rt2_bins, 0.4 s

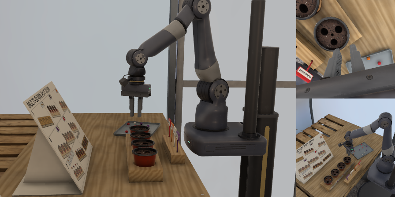R 408 133 129, 1 1 -100, 93 -38 0, 20. Base. Camera 501 1541 447, -10 -98 -18, -100 10 2

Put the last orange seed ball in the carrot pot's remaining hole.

0 132 61 98 127 127 137 210 128 128 128
